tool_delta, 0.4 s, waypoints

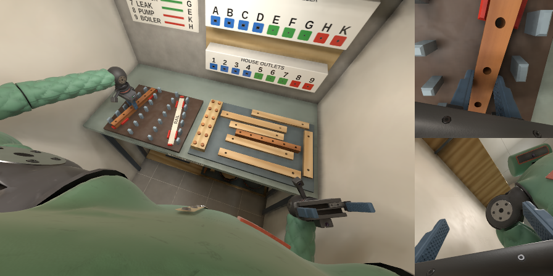R 305 410 57, -11 -98 -17, -99 12 -8, 110. L -431 731 668, 0 100 1, -85 0 53, 29. Base. Camera 1630, 0 85 52, 100 0 0

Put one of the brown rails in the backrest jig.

R500500500 L500500501501501500512 B500500500
